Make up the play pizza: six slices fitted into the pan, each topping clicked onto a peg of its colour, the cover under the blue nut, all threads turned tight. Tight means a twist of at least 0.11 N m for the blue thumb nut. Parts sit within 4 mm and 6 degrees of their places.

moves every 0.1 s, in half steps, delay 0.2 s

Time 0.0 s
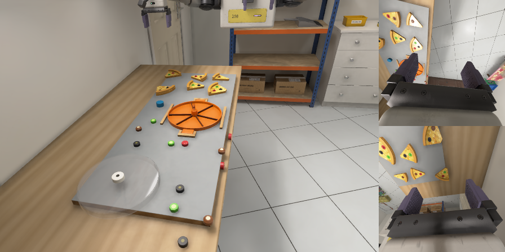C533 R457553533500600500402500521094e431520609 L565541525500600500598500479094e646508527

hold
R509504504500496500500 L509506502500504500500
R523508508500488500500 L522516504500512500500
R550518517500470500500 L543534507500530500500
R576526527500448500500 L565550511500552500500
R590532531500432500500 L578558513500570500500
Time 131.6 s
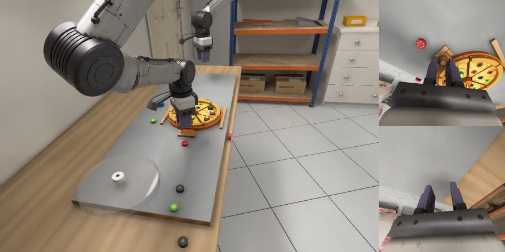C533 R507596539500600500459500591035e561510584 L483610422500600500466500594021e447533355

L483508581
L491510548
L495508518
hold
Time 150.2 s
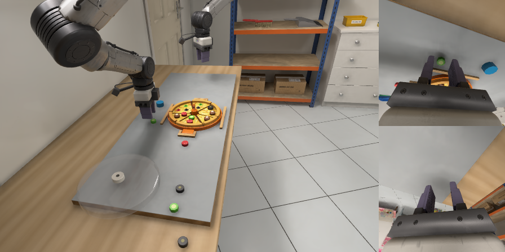C533 R507596539500600500459500591035e561510584 L451614439500600500512500599034e434525371

hold
hold
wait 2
L498510501
L498520501
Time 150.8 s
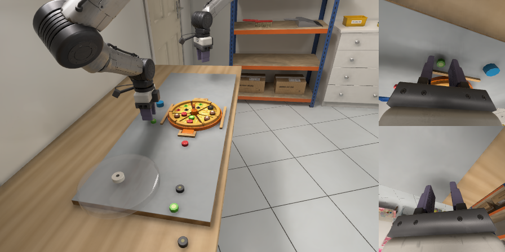C533 R507596539500600500459500591035e561510584 L451615439500600500512500599034e434526372

L501524502
L501522502
L500514500
hold
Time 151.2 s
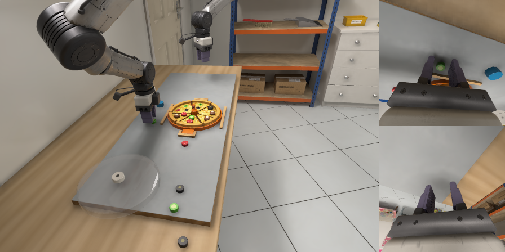C533 R507596539500600500459500591035e561510584 L451618439500600500512500599034e435527373

hold
L500500500500502500478
hold
L500500500500500500500
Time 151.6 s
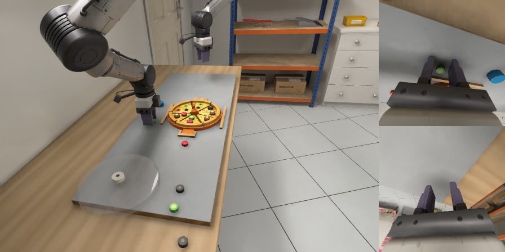C533 R507596539500600500459500591035e561510584 L451620439500600500512500599034e436528373

hold
hold
hold
hold
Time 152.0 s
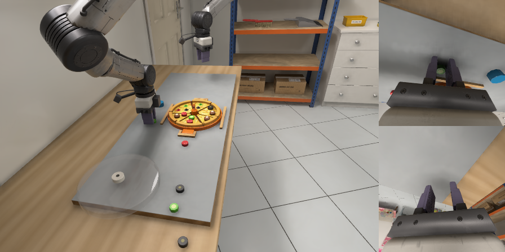C533 R507596539500600500459500591035e561510584 L451620439500600500513500599021e436528373

hold
L500486500
L505472503500496500500
L527458513500478500500
L553452525500458500500
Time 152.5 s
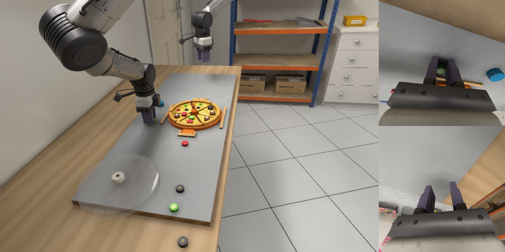C533 R507596539500600500459500591035e561510584 L452617440500600500511500599021e435527372

L576466533500440500500
L585486537500430500500
L587498538499426498500
L584500539500424500500
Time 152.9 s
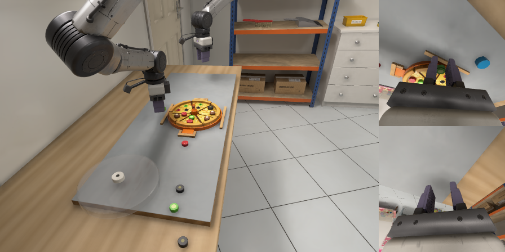C533 R507596539500600500459500591035e561510584 L466610446500600500471500596021e441534373

L583502537500424500500
L587502538500426500500
L590502539500434500500e574554533
L584504539500446500500
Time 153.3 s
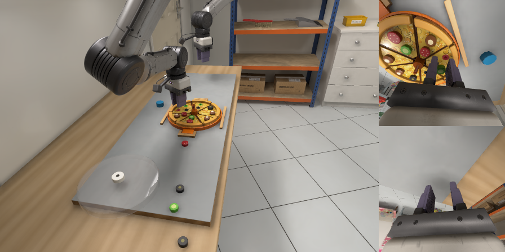C533 R507596539500600500459500591035e561510584 L482610452500600500429500571021e452544377

L560508529500470500500
L537512515500490500500
L514508504
hold
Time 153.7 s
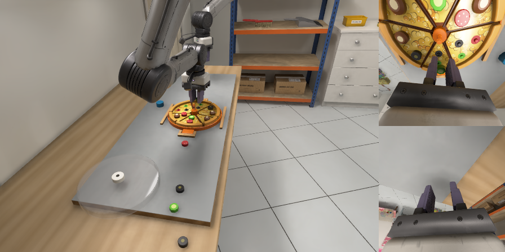C533 R507596539500600500459500591035e561510584 L498612459500600500410500545021e467555384

L500500500
hold
hold
L500500500
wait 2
L500506500
L501512502
L501516502
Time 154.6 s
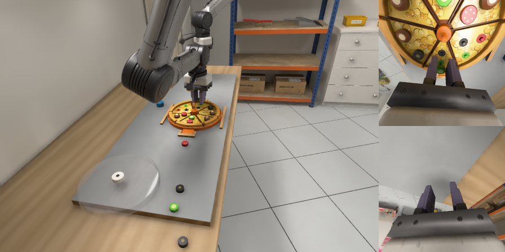C533 R507596539500600500459500591035e561510584 L498612460500600500411500545021e468555385

L500514500
L500514500
L502514499
L502516499
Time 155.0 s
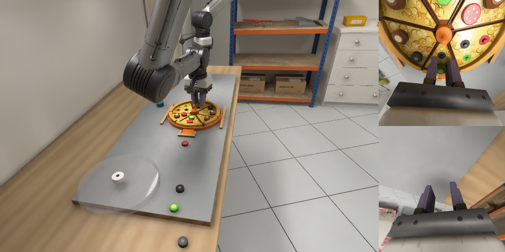C533 R507596539500600500459500591035e561510584 L498615460500600500411500545021e469555385

L499520498
L500518500
hold
hold
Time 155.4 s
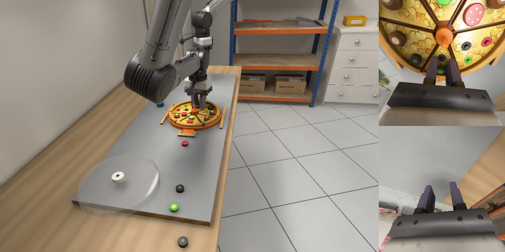C533 R507596539500600500459500591035e561510584 L498616460500600500411500545021e469555385

hold
L499506498
L499502498498500501510
L499500498498500501505
